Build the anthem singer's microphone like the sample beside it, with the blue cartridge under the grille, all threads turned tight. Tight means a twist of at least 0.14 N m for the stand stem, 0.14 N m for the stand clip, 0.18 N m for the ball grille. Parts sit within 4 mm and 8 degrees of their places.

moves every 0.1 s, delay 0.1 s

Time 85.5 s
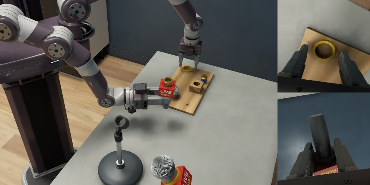C541 R528698476600501503497499600040e434638472 L558723555501600500597499477061e513615540

L499502500
hold
hold
L499499500500500500481
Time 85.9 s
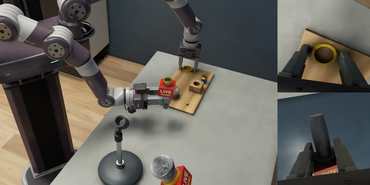C541 R528698476600501503497499600040e434638472 L558726555501600500597499477061e513617540

hold
hold
hold
L498492498
L497481495
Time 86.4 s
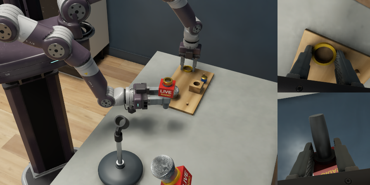C541 R528698476600501503497499600040e434638472 L558726555501600500597499477045e513617540

L494471486
L489466473
L486465463
L485466458500500501500
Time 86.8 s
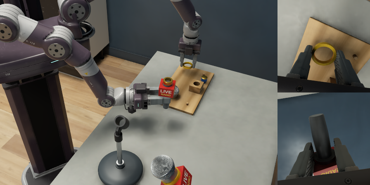C541 R528698476600501503497499600040e434638472 L556716549502600500597499477045e511606536

L484467456
L484468455
L483469455
L484469455
